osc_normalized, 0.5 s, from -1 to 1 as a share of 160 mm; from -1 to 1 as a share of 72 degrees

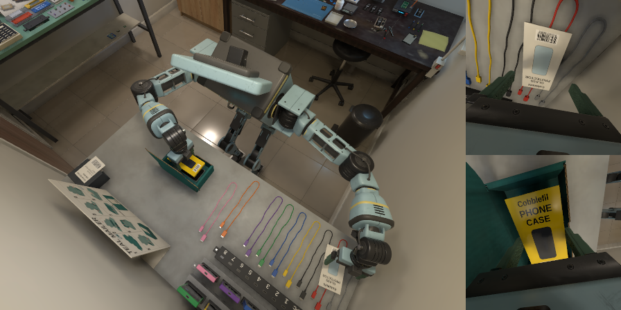R 496 -24 946, 0 1 -100, -100 -6 0, 81. L 459 750 918, 26 7 -96, -24 97 0, 110. Base. Camera 702 416 1883, -34 -27 -90, -61 79 -1

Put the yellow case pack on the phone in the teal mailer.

[0.031, 0.010, -0.363, 0.000, 0.000, 0.000, -0.43, 0.000, 0.000, 0.000, 0.000, 0.000, 0.000, -0.99, 0.000, 0.000, 0.000]
